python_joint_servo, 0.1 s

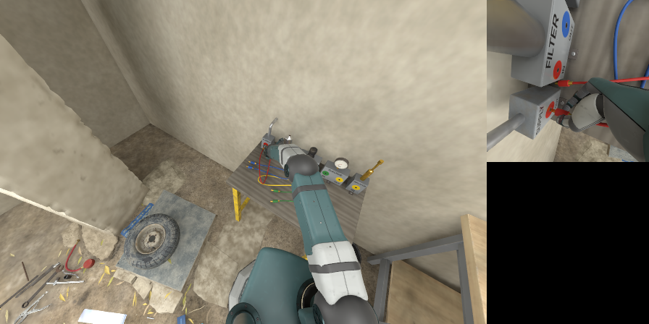R joints -32 75 59 8 158, 730 414 58, 67 68 -30, -3 -37 -93, 3, tips 17 34 124, 16 60 126, 6 45 62. Torso joints 671. Base. Camera 7 207 856, 55 28 -79, 45 -89 0
arm.servo_j([-0.555, 1.313, 1.035, 0.141, 2.758])
arm.gripper.move(0.003)
arm.move_thumb(0.017, 0.034, 0.124)
arm.move_index(0.016, 0.060, 0.126)
arm.move_middle(0.006, 0.045, 0.062)
torso.move(0.671)
base.move(0.000, 0.000, 0.000)

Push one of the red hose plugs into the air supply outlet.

arm.servo_j([-0.556, 1.340, 0.995, 0.154, 2.760])
arm.gripper.move(0.000)
arm.move_thumb(0.019, 0.043, 0.122)
arm.move_index(0.017, 0.050, 0.123)
arm.move_middle(0.006, 0.045, 0.063)
